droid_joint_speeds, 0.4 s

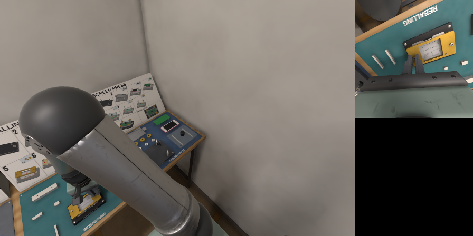R joints -31 27 -7 123 7 31 36, 421 176 46, -1 0 -100, 30 95 0, 7. Torso joints 510. Base. Camera -7 92 706, 54 -51 -67, -69 -72 0

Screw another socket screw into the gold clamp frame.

[-0.47, 0.05, -0.55, 0.00, 0.45, 0.05, 1.74, 1.00, 0.000, 0.000, 0.000, 0.000]
